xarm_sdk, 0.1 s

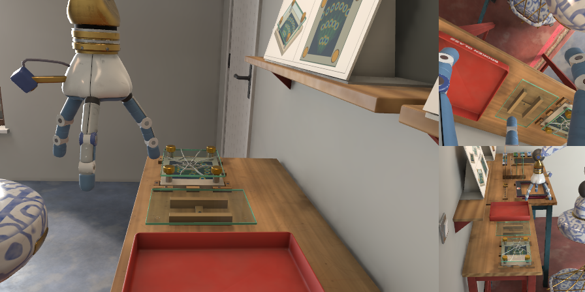R 354 -42 167, 0 0 -100, 0 100 0, 142, tips 0 -82 147, 71 41 147, -71 41 147. Base. Camera 466 -544 342, 11 95 -29, 99 -10 6
arm.set_servo_cartesian([353.7, -41.8, 166.7, 180.0, 0.0, -180.0])
arm.set_gripper_position(850)
arm.move_thumb(0.0, -81.8, 146.7)
arm.move_index(70.7, 40.8, 146.7)
arm.move_middle(-70.7, 40.8, 146.7)
base.move(0.0, 0.0, 0.0)

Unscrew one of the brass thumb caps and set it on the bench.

arm.set_servo_cartesian([353.9, -41.5, 166.6, 180.0, 0.0, -180.0])
base.move(1.3, 42.4, 0.0)
